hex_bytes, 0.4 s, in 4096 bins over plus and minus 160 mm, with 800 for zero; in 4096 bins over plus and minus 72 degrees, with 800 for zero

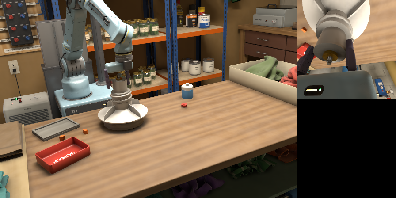R -112 348 1092, 1 100 -1, 91 -1 42, 72. Base. Camera 521, -2 37 93, 100 6 0

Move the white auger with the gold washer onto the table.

80080080080080080064C800800800
